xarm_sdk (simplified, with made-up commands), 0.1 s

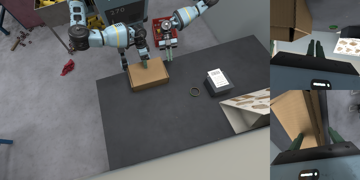R 430 22 900, 28 -1 -96, -96 1 -28, 85. L 476 181 915, 91 -16 -39, 22 97 10, 8. Base. Camera 984 -81 1692, -43 0 -90, 25 96 -12
right.set_servo_cartesian([429.5, 21.7, 900.2, -163.6, -0.2, -90.7])
right.set_gripper_position(659)
left.set_servo_cartesian([475.6, 181.1, 914.9, 164.9, 66.3, 153.4])
left.set_gripper_position(59)
base.move(0.0, 0.0, 0.0)

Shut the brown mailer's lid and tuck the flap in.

right.set_servo_cartesian([427.0, 22.6, 891.6, -175.6, 0.2, -90.7])
right.set_gripper_position(656)
left.set_servo_cartesian([493.6, 221.7, 916.1, 140.9, 58.4, 128.0])
left.set_gripper_position(78)
